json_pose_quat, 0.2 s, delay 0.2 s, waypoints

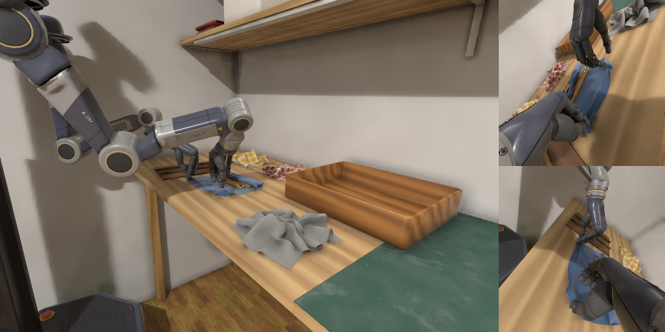R 499 -158 807, 0 0 -100, 2 100 0, 36, tips 15 21 125, 21 72 126, 4 73 125, -12 73 121, -27 75 109. L 451 17 785, 5 -2 -100, -88 47 -5, 0, tips 13 -48 122, 22 -48 125, 3 -46 125, -13 -47 122, -28 -49 109. Base. Camera 226 -893 1070, 44 86 -27, 89 -46 1
{"right": {"position": [0.499, -0.158, 0.807], "rotation": [0.001, -0.008, -1.000, -0.002], "gripper": 0.036, "thumb": [0.015, 0.021, 0.125], "index": [0.021, 0.072, 0.126], "middle": [0.004, 0.073, 0.125], "ring": [-0.012, 0.073, 0.121], "little": [-0.027, 0.075, 0.109]}, "left": {"position": [0.451, 0.017, 0.785], "rotation": [0.015, -0.516, 0.856, -0.023], "gripper": 0.000, "thumb": [0.013, -0.048, 0.122], "index": [0.022, -0.048, 0.125], "middle": [0.003, -0.046, 0.125], "ring": [-0.013, -0.047, 0.122], "little": [-0.028, -0.049, 0.109]}, "base": [0.000, 0.000, 0.000]}

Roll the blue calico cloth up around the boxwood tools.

{"right": {"position": [0.499, -0.148, 0.796], "rotation": [0.002, 0.058, -0.998, -0.002], "middle": [0.004, 0.072, 0.125]}, "left": {"position": [0.450, 0.017, 0.786], "rotation": [0.017, -0.517, 0.856, -0.030], "thumb": [0.018, -0.070, 0.111], "index": [0.019, -0.033, 0.118], "middle": [0.005, -0.039, 0.121], "ring": [-0.013, -0.048, 0.122]}}
